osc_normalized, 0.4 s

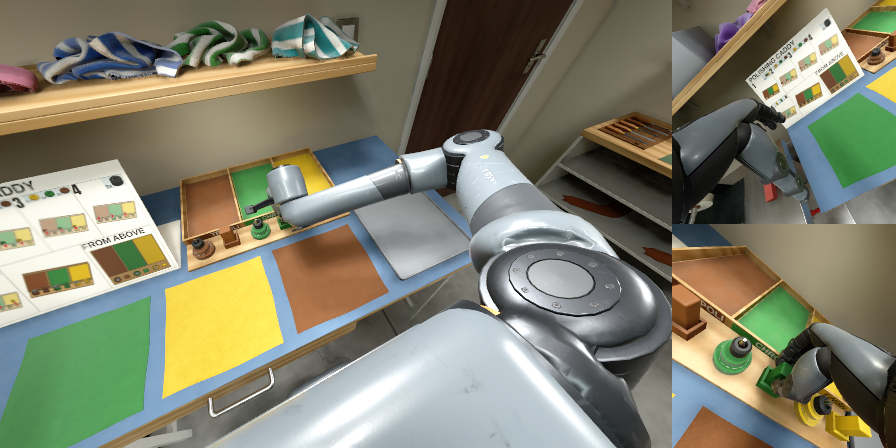R 588 -78 881, 0 1 -100, 100 0 0, 18, tips 16 27 124, 25 61 125, 6 61 125, -14 43 56. L 320 567 1106, 1 0 -100, -100 1 -1, 96, tips 17 13 122, 29 -106 123, 6 -107 125, -18 -107 121. Base. Head -26 52. Camera 118 -33 1392, 56 -27 -78, -44 -90 0

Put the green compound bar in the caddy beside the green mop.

[0.000, 0.002, 0.007, 0.000, 0.000, 0.000, 0.49, -0.001, -0.039, 0.003, 0.001, 0.034, 0.002, 0.000, 0.035, 0.002, 0.000, 0.000, 0.000, 0.000, 0.000, 0.000, 0.000, 0.000, 0.000, -1.00, 0.000, 0.000, 0.000, 0.000, 0.000, 0.000, 0.000, 0.000, 0.000, 0.000, 0.000, 0.000, 0.000, 0.000, 0.000, 0.000, 0.000]
